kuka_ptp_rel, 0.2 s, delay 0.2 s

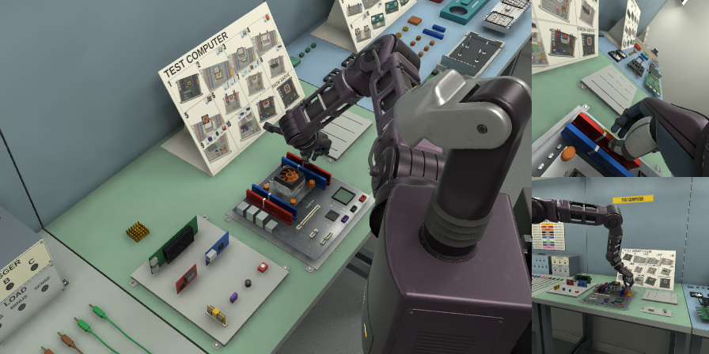R joints 13 92 -63 92 55 -64 144, 220 -597 62, 3 -1 -100, -51 -86 0, 8, tips 13 29 104, 20 49 105, 5 50 105, -8 34 53, -18 33 48. Torso joints 797. Base. Camera 218 425 1043, 8 -69 -72, -99 -11 0

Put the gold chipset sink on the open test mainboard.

PTP_REL {A1 2.51, A2 -1.24, A3 4.17, A4 3.72, A5 -2.88, A6 -5.57, A7 -4.19}
GRIP(53.7)
SET_ring({ring_x 0.0, ring_y 0.3, ring_z 1.1})
SET_little({little_x -0.1, little_y -0.4, little_z 1.2})
